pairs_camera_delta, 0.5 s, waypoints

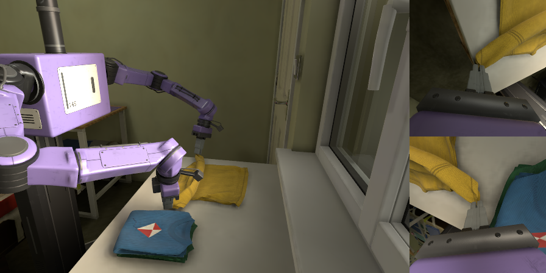R -118 214 800, -10 79 61, 27 61 -75, 2. L -32 71 1206, -21 97 7, -59 -7 -80, 2. Base. Camera 1258, 1 -94 -33

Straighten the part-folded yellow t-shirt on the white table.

R: position x=-38 y=-2 z=+6 rotation rx=+0.0 ry=-0.6 rz=-0.3 grip=-2 | L: position x=-39 y=-3 z=+7 rotation rx=+0.0 ry=+0.5 rz=+0.2 grip=+3
